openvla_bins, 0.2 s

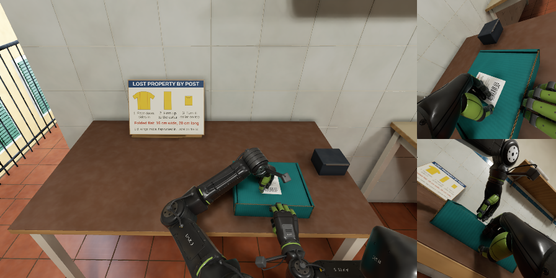R 236 280 835, 0 6 100, 0 -100 6, 24, tips 15 27 124, 21 67 125, 4 66 125, -13 67 121, -28 69 109. L 216 188 889, -3 82 57, -62 43 -65, 17, tips 15 -31 124, 21 -63 126, 4 -63 125, -13 -64 122, -28 -66 109. Base. Camera 1572, -1 -80 -60

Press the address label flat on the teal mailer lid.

128 128 128 128 128 128 66 128 128 128 128 128 128 128 128 128 128 128 128 128 128 128 128 134 122 128 128 128 48 128 128 128 128 128 128 128 128 128 128 128 128 128 128 128 128 128 128
